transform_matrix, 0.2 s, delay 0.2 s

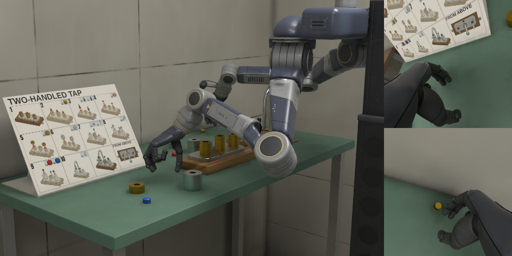R 692 -193 62, -1 0 -100, 92 -39 -1, 31, tips 15 24 124, 24 70 126, 7 70 126, -10 40 66, -22 39 60. L 389 400 47, 0 0 -100, -86 -51 0, 59, tips 15 -10 124, 24 -83 125, 7 -84 125, -10 -40 66, -22 -39 59. Base. Camera -680 1492 487, 65 -73 -20, -75 -66 0
right matrix: 0.391 0.920 -0.008 0.692 0.920 -0.391 0.002 -0.193 -0.001 -0.009 -1.000 0.062; gripper: 0.031; thumb: 0.015 0.024 0.124; index: 0.024 0.070 0.126; middle: 0.007 0.070 0.126; ring: -0.010 0.040 0.066; little: -0.022 0.039 0.060
left matrix: 0.505 -0.863 -0.003 0.389 -0.863 -0.505 -0.002 0.400 0.001 0.003 -1.000 0.047; gripper: 0.059; thumb: 0.015 -0.010 0.124; index: 0.024 -0.083 0.125; middle: 0.007 -0.084 0.125; ring: -0.010 -0.040 0.066; little: -0.022 -0.039 0.059
base: 0.000 0.000 0.000

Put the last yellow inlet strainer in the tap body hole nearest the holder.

right matrix: 0.484 0.875 -0.001 0.751 0.875 -0.484 -0.002 -0.197 -0.002 0.000 -1.000 0.044; index: 0.024 0.069 0.126; little: -0.022 0.039 0.059
left matrix: 0.512 -0.859 -0.001 0.389 -0.859 -0.512 -0.002 0.402 0.002 0.002 -1.000 0.046; gripper: 0.058; little: -0.021 -0.039 0.059
